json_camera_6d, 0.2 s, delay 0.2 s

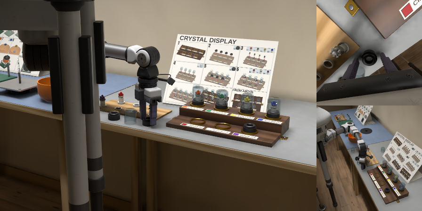R -36 47 1656, 0 95 30, 50 26 -83, 62. Base. Camera 1355, 0 -96 -29
{"arm": {"position": [-0.036, 0.047, 1.656], "rotation": [0.866, -0.150, 0.477, 0.500, 0.261, -0.826], "gripper": 0.062}, "base": [0.000, 0.000, 0.000]}

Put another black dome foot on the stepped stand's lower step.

{"arm": {"position": [-0.036, 0.046, 1.655], "rotation": [0.866, -0.150, 0.477, 0.500, 0.261, -0.826], "gripper": 0.039}, "base": [0.000, 0.000, 0.000]}
